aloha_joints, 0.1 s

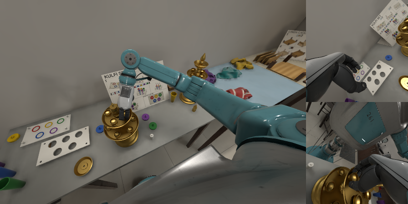R joints 67 21 -56 90 101 -98 -88, 403 -37 240, 12 21 -97, -86 50 0, 23, tips 15 27 125, 25 66 126, 7 66 125. L joints 93 88 -73 127 81 -69 30, 407 354 337, 0 0 -100, -98 20 0, 42, tips 15 -18 124, 24 -75 126, 6 -75 125. Torso joints 383. Base. Head -26 49. Camera 114 -34 617, 59 -28 -75, -43 -90 0
[1.615, 1.544, -1.279, 2.223, 1.421, -1.213, 0.520, 0.43, 0.015, -0.018, 0.124, 0.024, -0.075, 0.126, 0.006, -0.075, 0.125, 1.164, 0.359, -0.974, 1.578, 1.758, -1.708, -1.529, 0.24, 0.015, 0.027, 0.125, 0.025, 0.066, 0.126, 0.007, 0.066, 0.125, 0.383, 0.000, 0.000, 0.000, -0.445, 0.853]

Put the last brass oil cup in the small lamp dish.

[1.615, 1.543, -1.279, 2.222, 1.421, -1.213, 0.520, 0.46, 0.015, -0.016, 0.124, 0.024, -0.078, 0.126, 0.006, -0.078, 0.125, 1.164, 0.359, -0.973, 1.577, 1.758, -1.708, -1.530, 0.09, 0.017, 0.036, 0.123, 0.024, 0.060, 0.124, 0.007, 0.062, 0.124, 0.383, 0.000, 0.000, 0.000, -0.444, 0.853]
